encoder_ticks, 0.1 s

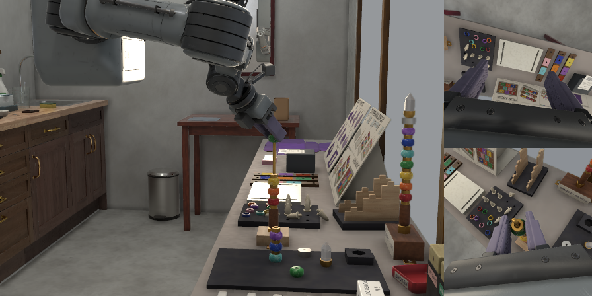R joints 79 37 -95 132 -43 -46 -61, 416 20 1064, 53 53 -67, 69 -73 -3, 27. L joints 17 131 -8 130 -71 37 127, 295 445 1233, 0 0 -100, 0 100 0, 94. Torso joints 655. Base. Camera 409 -1334 1242, -9 98 -15, 100 9 0
2948,2471,964,3551,1554,1525,1350,27,2244,3542,1957,3525,1237,2474,3490,94,655,0,0,2048

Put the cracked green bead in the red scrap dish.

2998,2459,983,3569,1481,1553,1441,0,2244,3541,1956,3525,1238,2473,3491,94,656,0,0,2048
